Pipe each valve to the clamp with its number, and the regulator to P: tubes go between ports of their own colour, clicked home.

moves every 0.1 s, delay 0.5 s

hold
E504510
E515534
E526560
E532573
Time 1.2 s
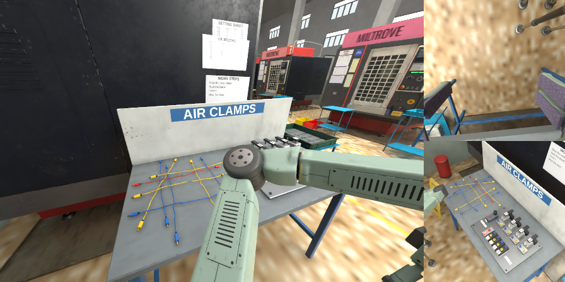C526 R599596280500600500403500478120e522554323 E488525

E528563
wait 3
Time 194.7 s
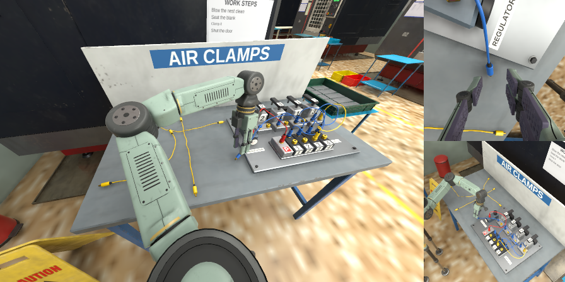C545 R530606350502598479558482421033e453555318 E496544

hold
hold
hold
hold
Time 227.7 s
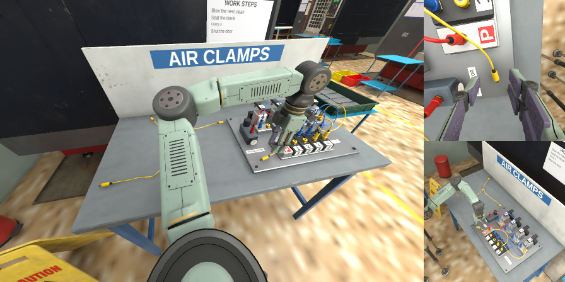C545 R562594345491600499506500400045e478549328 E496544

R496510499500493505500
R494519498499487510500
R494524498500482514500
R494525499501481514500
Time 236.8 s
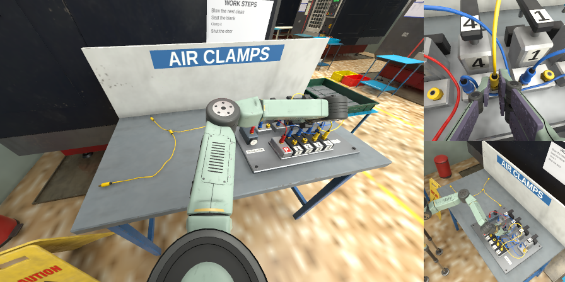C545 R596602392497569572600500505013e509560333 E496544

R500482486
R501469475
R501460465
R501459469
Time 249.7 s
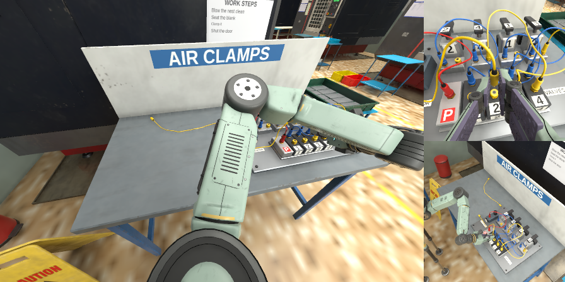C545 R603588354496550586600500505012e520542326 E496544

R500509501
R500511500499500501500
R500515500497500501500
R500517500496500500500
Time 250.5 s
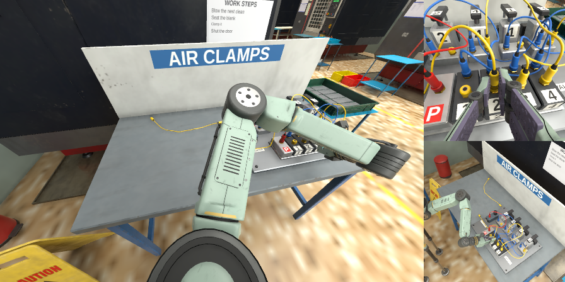C545 R603599357496550587600500505012e521547328 E496544

R500497500
hold
R500497500
hold
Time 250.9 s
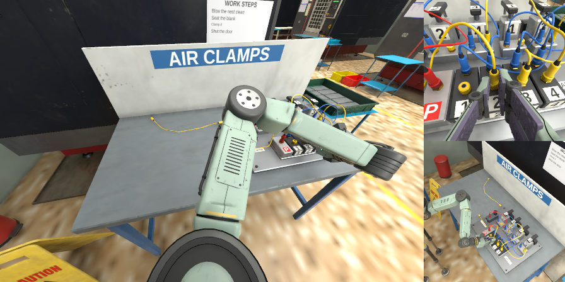C545 R603601357496550586600499505012e521549329 E496544

R500500500500500500500
hold
hold
hold
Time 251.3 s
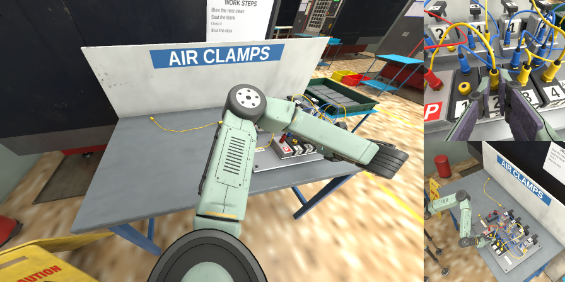C545 R602600356495551586600500505012e521548328 E496544

R500500500500500500511
hold
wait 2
R500500499
R500491490501500500500
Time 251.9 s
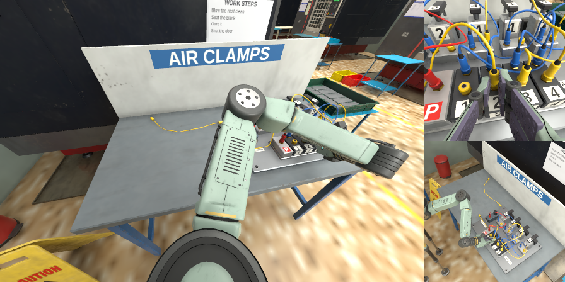C545 R602601356495552586600500505012e521548328 E496544

R501480479
R502472466501500500500
R502468459
R501465467
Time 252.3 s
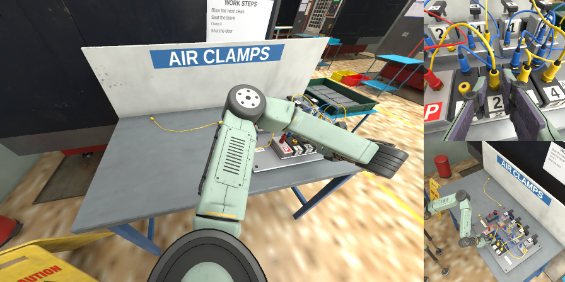C545 R602601357495552586600500505023e521548328 E496544

R499463481
R497463491
R494464494499500501500
R487471497496501507500
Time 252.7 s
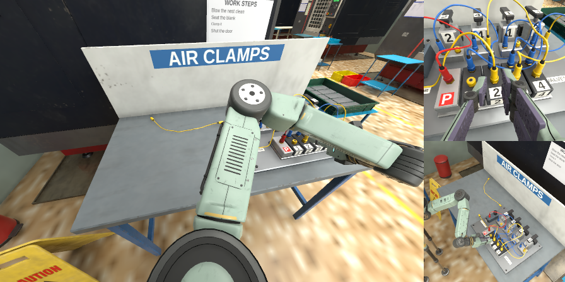C545 R603592346496550586600500505023e522544326 E496544

R479478501493501514500
R473488504490502518500
R473496505489503518500
R473499507487503518500
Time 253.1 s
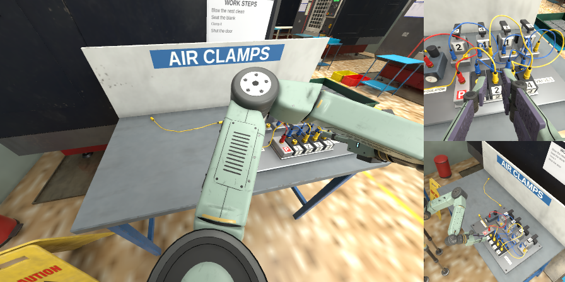C545 R602576338496551586600500505023e523537322 E496544

R474499507486504517500e483494499
R474499506485505517500e482493498
R475498506484506517522e483494498
R475499507482508516500e483496499
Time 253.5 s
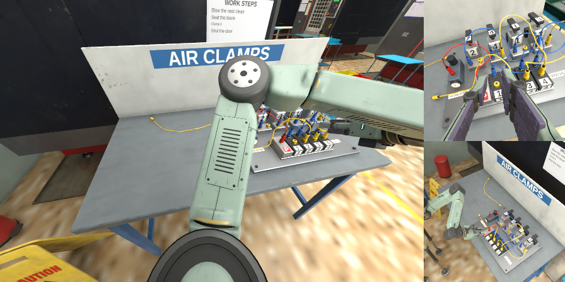C545 R593568338487559580598521501023e517531320 E496544

R474500508480509515500e480496499
R471501509478511514500e478499500
R469503510476514513500e476503502
R465507512472517512500e471508504
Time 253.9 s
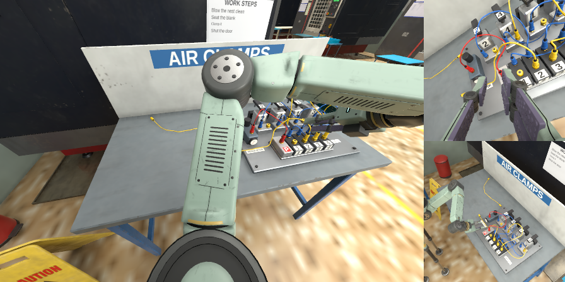C545 R582568341476570567589543487023e510529320 E496544

R463512513470519509500e469512506
R462519515469522505500e466521509
R463525517469524501500e465529511
R468531516472523497500e468533511
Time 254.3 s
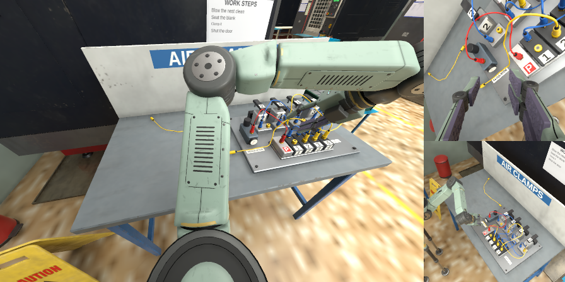C545 R570568344468582548574553459045e501527320 E496544

R477534512478520495500e473523504
R485532507485515495500e480515501
R492526504490510496500
R498516502495505498500
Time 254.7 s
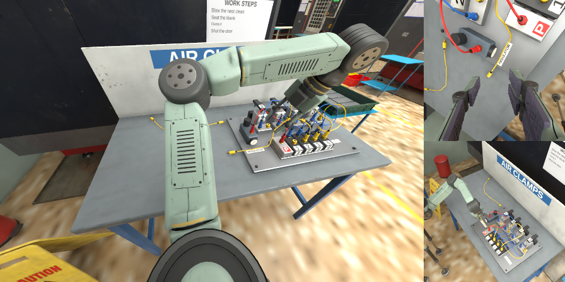C545 R554574350470594518551532420045e488533322 E496544

R500507501498502499500
hold
hold
hold
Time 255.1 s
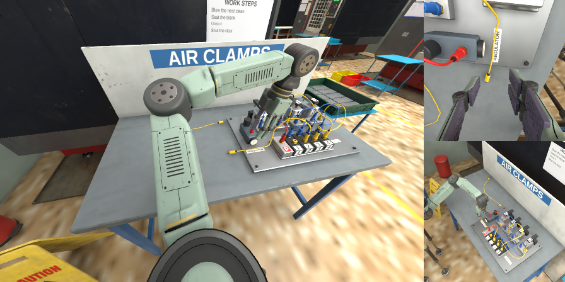C545 R545587354478598497529503404045e476543325 E496544

hold
R500500499
hold
hold
hold
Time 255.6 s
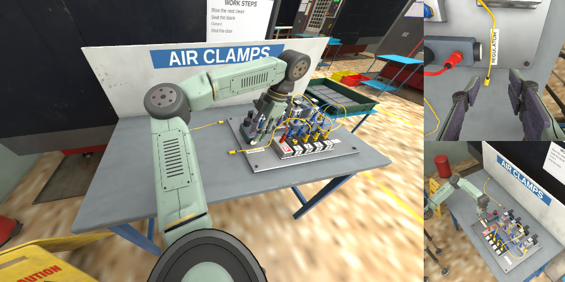C545 R545590355480598494526500403045e475547326 E496544

R489508500501503503479
R478518501501506506500e487496494
R471525501500508509500e488491492
R470527501499510511500e491496495
R473529501498511510500
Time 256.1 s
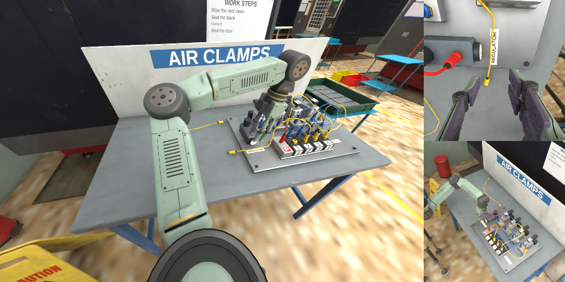C545 R545590355480598494526500403045e475546326 E496544

R476532501497510509500
R483528501498506506500
R491523500
R495517500
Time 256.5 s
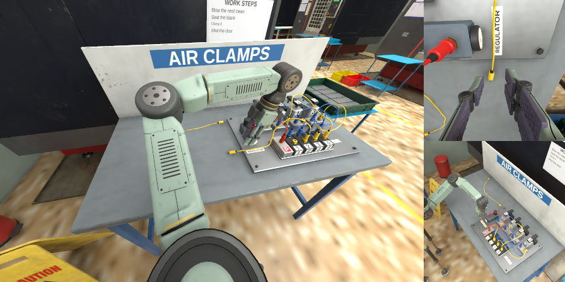C545 R536598355470595497516502401029e471545324 E496544

R497512500
R499507500
R500504500500500500476
hold
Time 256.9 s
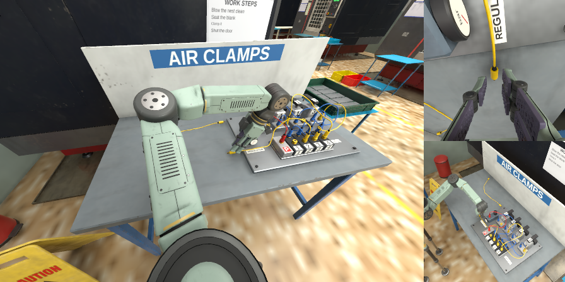C545 R527611355459591498504500400024e468548324 E496544

hold
hold
hold
hold
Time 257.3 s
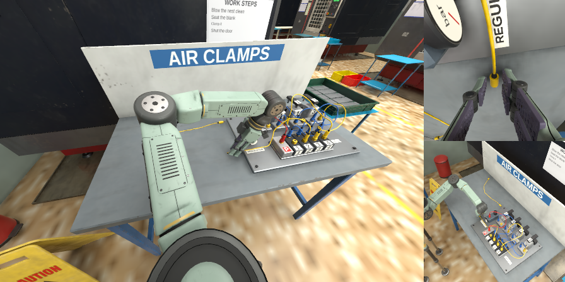C545 R526615355459591498504500400024e467551324 E496544

R500499500
R500495500
R500489500
R500483500
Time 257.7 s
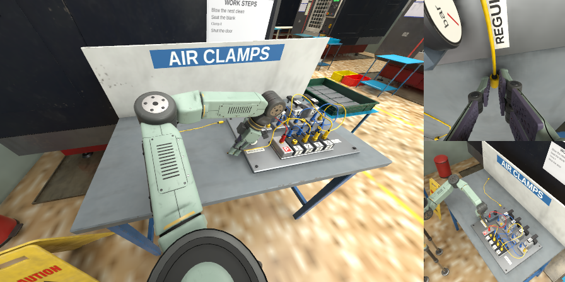C545 R526616355459591498504500400013e467551324 E496544

R500481500
R500487500
R500495500
hold
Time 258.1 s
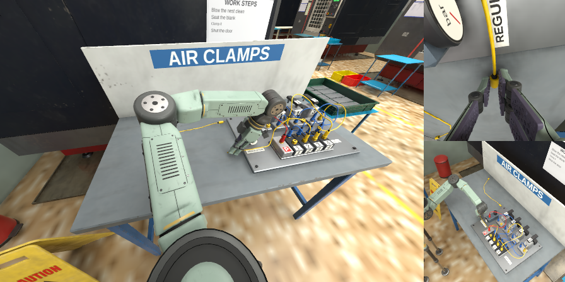C545 R526614355459591499504500400012e467551324 E496544

hold
R501485499503499496500
R501467499506497491500
R502450499509495487500
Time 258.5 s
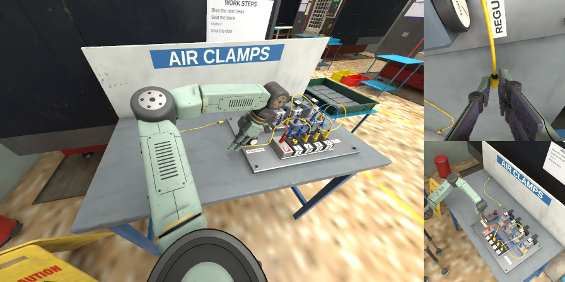C545 R526608355459591499504500400012e467548323 E496544

R504441500511493485500
R508437502513489482500
R512438503514486480500
R519440507515482478500e490486484
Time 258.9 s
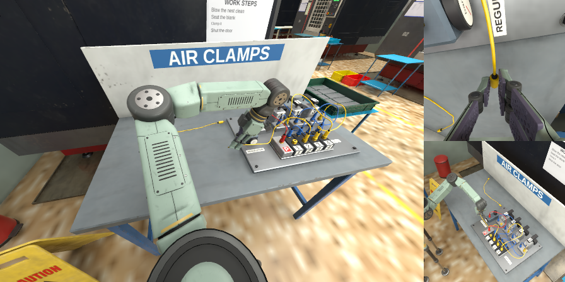C545 R526604355463593501505503400012e466546322 E496544

R526445511516478477500e498498497
R534457519515475477500e507505508
R541472526514473477500e515511517
R545485531513472477500e520512520
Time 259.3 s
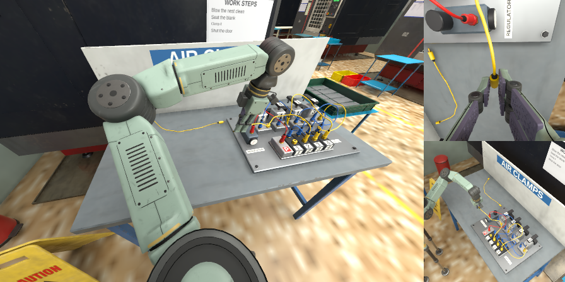C545 R528579355484598514521517404012e457537313 E496544

R547497534513473477500e523518523
R546508537515476478500e521521522
R546518540516478478500
R541532537516482480500
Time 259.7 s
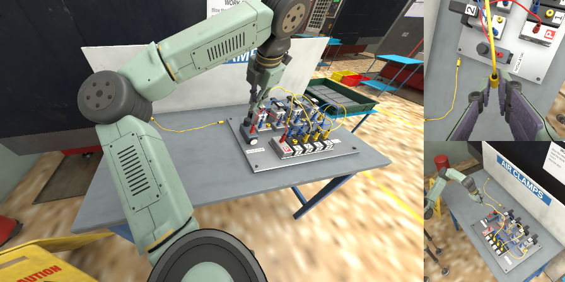C545 R540558361508594535557525421012e456535311 E496544

R532542530516486483500
R519544517512492488500
R508541506507496493500
R502533501503498497500
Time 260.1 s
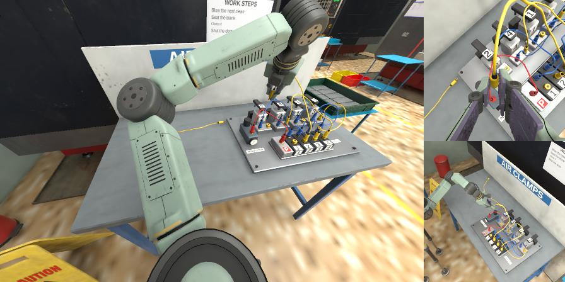C545 R559557376518580557587513453012e465541320 E496544

R501524500
R500513500500500500500
R500505500
hold
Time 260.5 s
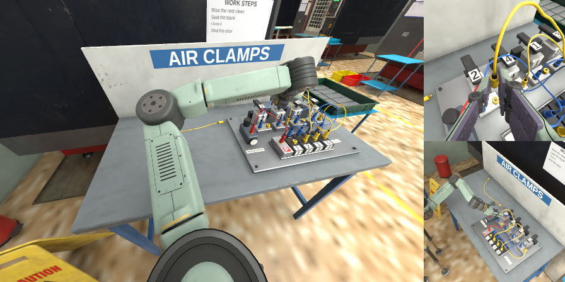C545 R570573386522563575596501471012e469550325 E496544

hold
hold
hold
R500508499502500500500
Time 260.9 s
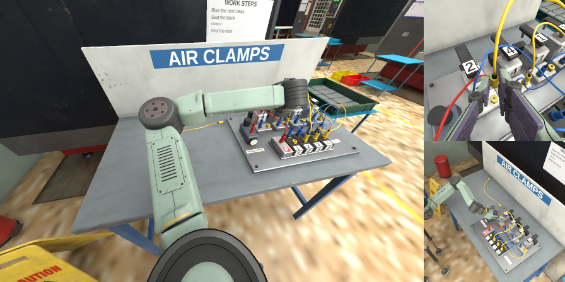C545 R570582386522561576596500472012e468556326 E496544

R500517498503500500500
R499522497
R499522497
R499522498
R500521500
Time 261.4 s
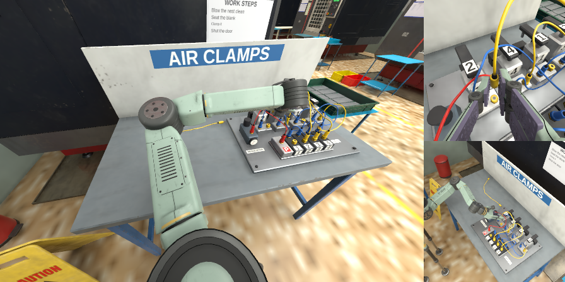C545 R570582387522561576596500472012e468556326 E496544

R501518502
R501513503
R501509503
R501508502
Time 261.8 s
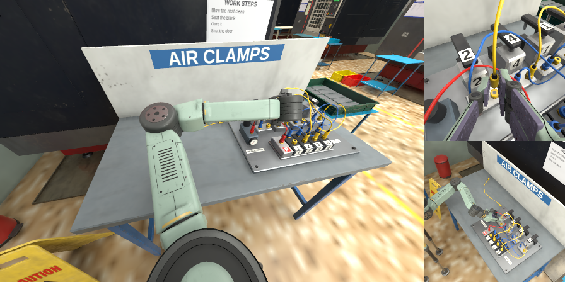C545 R570591386522559578596501472012e467560327 E496544

R500508501
R500512500499500500500
R500516500497500500500
R500519501496500501500
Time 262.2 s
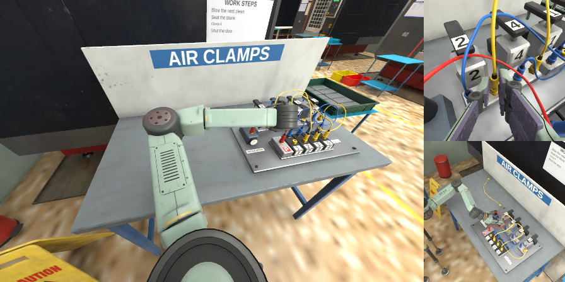C545 R570598386522559577596501472012e467564328 E496544

R500518501
R500513501
R500505500498500501500
R500499500499500500500
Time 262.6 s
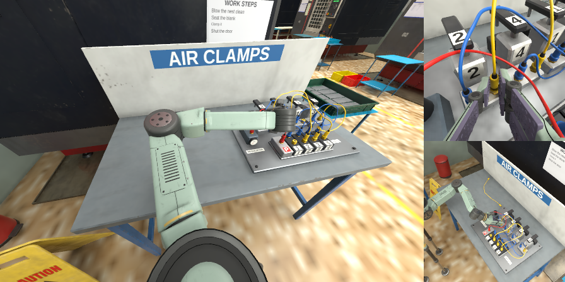C545 R570600387522558578596501472012e467566328 E496544

R500498500
hold
hold
R500498500500500500510
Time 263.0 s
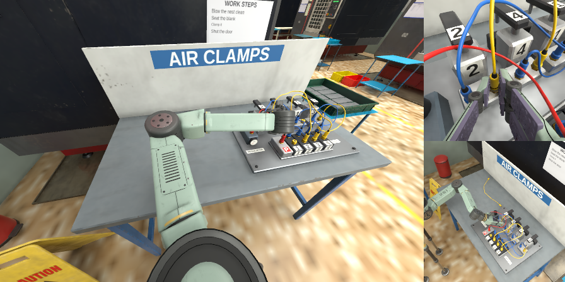C545 R570602387522559578596501472012e467567329 E496544

hold
hold
hold
hold
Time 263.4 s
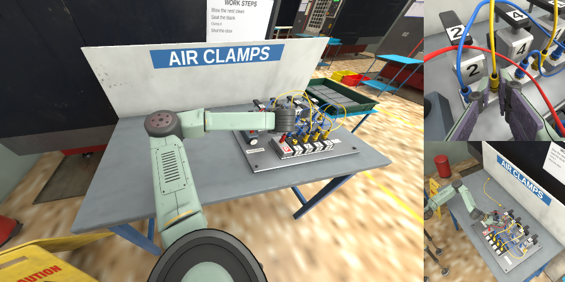C545 R570602387522560577596501472012e467566328 E496544

hold
R499494494
R496484484
R492473473
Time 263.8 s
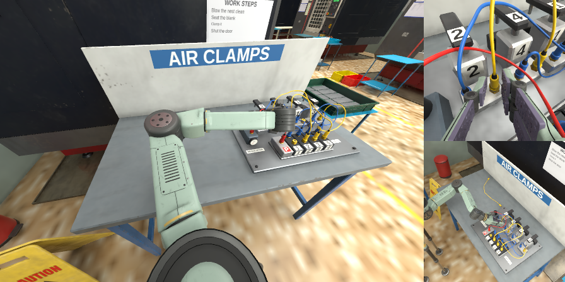C545 R570601387522560577596501472022e467566328 E496544

R489466464
R490463467500500500500
R494464480
R496465491
R497465494
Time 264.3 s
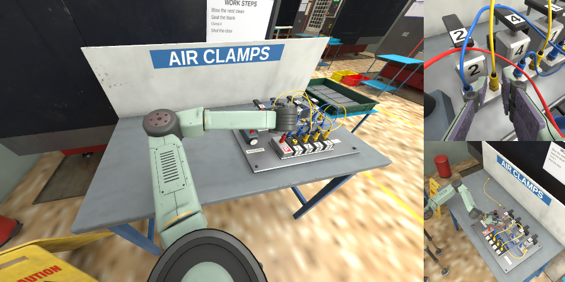C545 R570598384522560577596500472022e466565327 E496544

R496464494
R496465495
R494465497499498500500
R492466498496496499500
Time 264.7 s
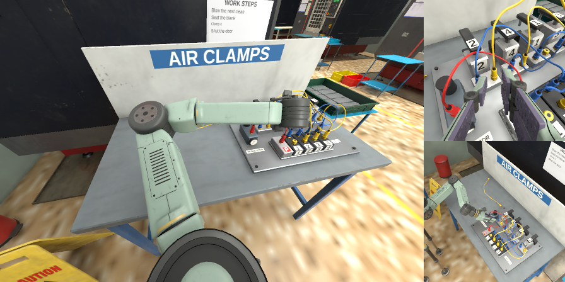C545 R566583371523559577596500472023e462557324 E496544

R485473503492493498500
R476484511489490497500
R469493517487487496500
R467498519486485495500
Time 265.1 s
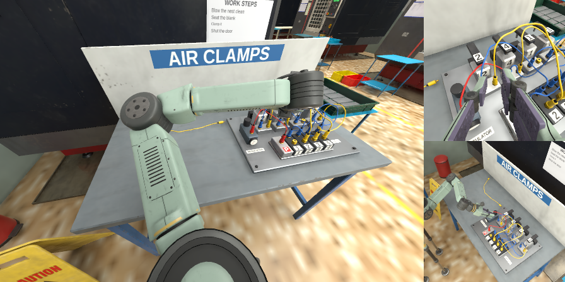C545 R564568369523560577596500472023e462550322 E496544

R467498520486483494500
R468499520485482494500
R467500520484480493500
R465502522483478491500
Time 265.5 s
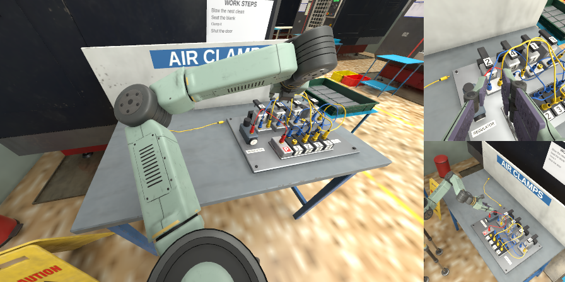C545 R558557370517567572598495481023e462545320 E496544

R465506523483475489522
R465513524482473488500
R465520525482471487500
R468526524483470486500e498510503
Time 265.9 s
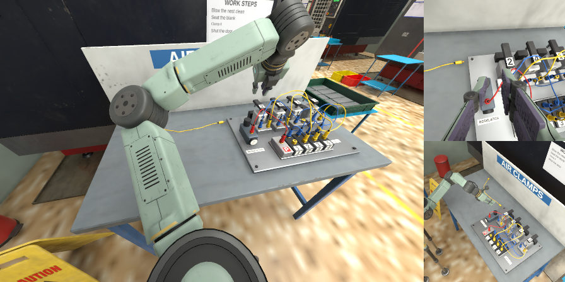C545 R544556378508580559599485507023e460545319 E496544

R472531522485470486500e495510501
R473536522486469485500e492516501
R475541522488469484500e489527503
R476547521489469483500
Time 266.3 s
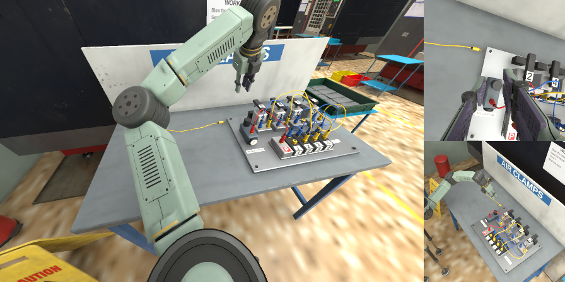C545 R529558388504592538586477546030e461546320 E496544

R479548518491472484500
R483546514493477486500
R489539509495483490500
R494529505497489494500
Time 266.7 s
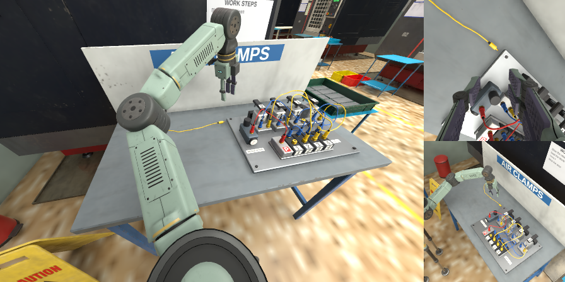C545 R516571398512597519551477583044e460551321 E496544

R498519502499494496500
hold
R500501500
hold
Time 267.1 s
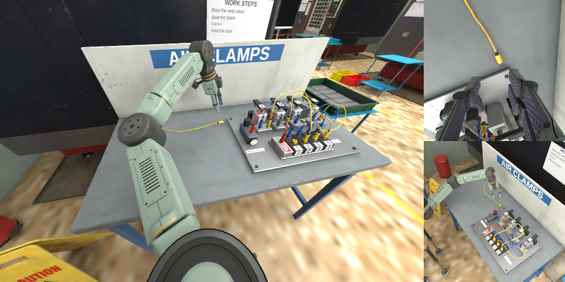C545 R507591405529595513509484598044e453566321 E496544

R500500500
Re499494499
Re496481495
Re496471494
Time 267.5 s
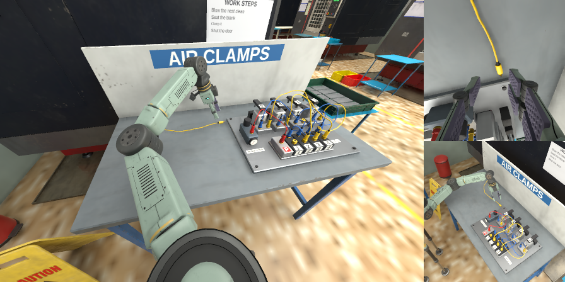C545 R505600406534593514497486599045e450573320 E496544

Re497467492
Re500467493
Re502469493
Re505468493
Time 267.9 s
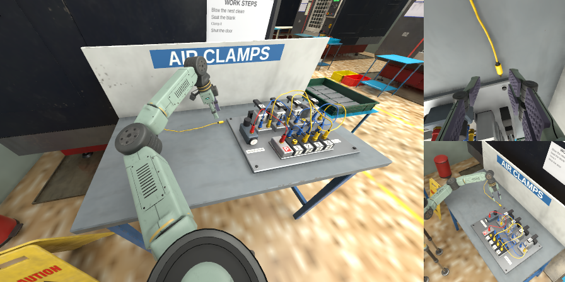C545 R506600407534593514497486599045e450571320 E496544

Re507469493
Re507477496
hold
hold
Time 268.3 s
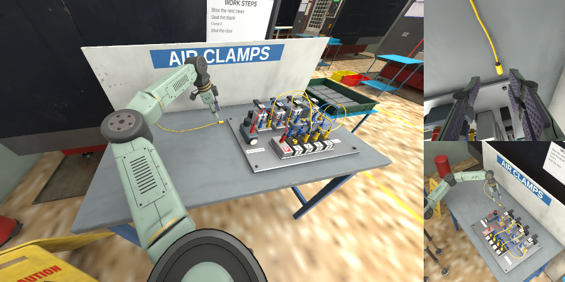C545 R505600407534593514497486599045e449559316 E496544

R506507504503495496479
R513515509506490492500
R514521509507487488500
R512523507507487487500
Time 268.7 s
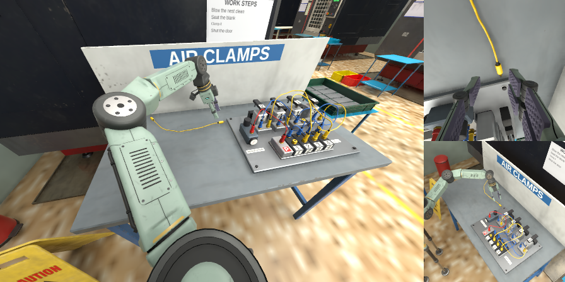C545 R505600407534593514497486599044e451547314 E496544

R508523505505491491500
R506522504503496495500
R505518503
R502512501
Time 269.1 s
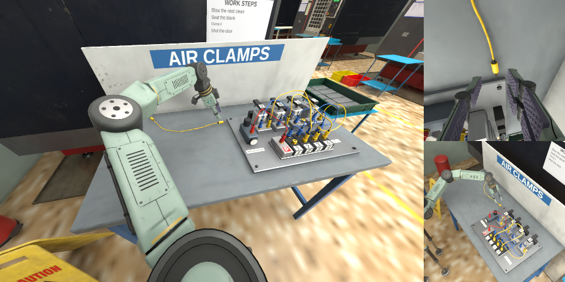C545 R509604409539589523487481597037e449548313 E496544

R501506500
R500504500500500500476
hold
hold
